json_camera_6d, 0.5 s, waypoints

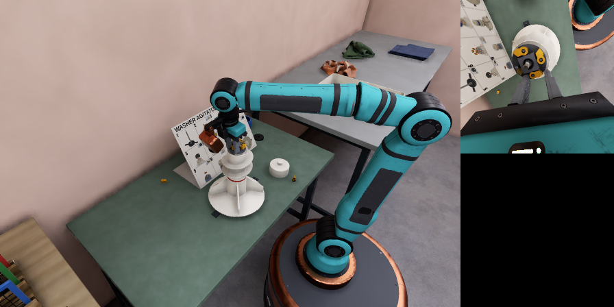R 9 -22 1015, 10 70 70, 69 46 -56, 30. Base. Camera 921, 0 -77 -64
{"arm": {"position": [0.009, -0.022, 1.015], "rotation": [0.719, -0.541, 0.436, 0.687, 0.459, -0.563], "gripper": 0.030}, "base": [0.000, 0.000, 0.000]}

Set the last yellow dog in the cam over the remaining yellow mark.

{"arm": {"position": [-0.065, -0.051, 0.992], "rotation": [0.441, -0.717, 0.539, 0.892, 0.286, -0.350], "gripper": 0.030}, "base": [0.000, 0.000, 0.000]}
